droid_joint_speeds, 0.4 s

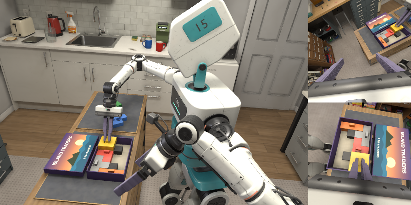R joints 93 55 -100 113 -83 59 -20, 452 -139 79, 12 41 -90, 96 -28 0, 11. L joints 57 93 -18 131 -74 83 8, 386 313 301, 54 -24 -81, -55 -83 -13, 128. Torso joints 377. Base. Camera 441 796 854, -20 -83 -51, -98 20 5

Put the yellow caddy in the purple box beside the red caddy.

[0.01, -0.01, -0.10, -0.01, -0.02, -0.08, -0.01, 1.00, 0.00, 0.00, 0.00, 0.00, 0.00, 0.00, 0.00, 0.00, 0.000, 0.000, 0.000, 0.000]
